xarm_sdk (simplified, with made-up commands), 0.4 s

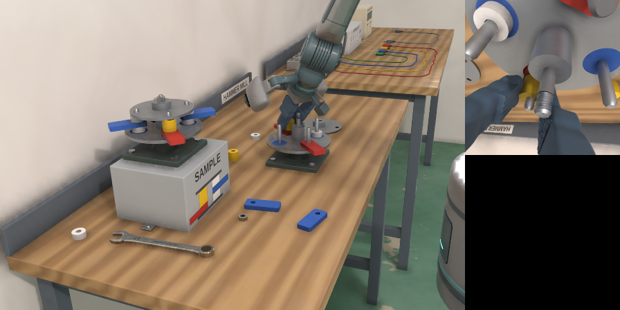R 576 -210 87, 46 -36 -81, 63 78 1, 25. Camera 174 982 530, 39 -84 -39, -91 -40 -4
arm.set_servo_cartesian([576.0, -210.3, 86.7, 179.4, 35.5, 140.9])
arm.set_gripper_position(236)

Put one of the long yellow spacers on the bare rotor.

arm.set_servo_cartesian([577.0, -210.4, 85.0, 179.4, 35.5, 140.9])
arm.set_gripper_position(127)
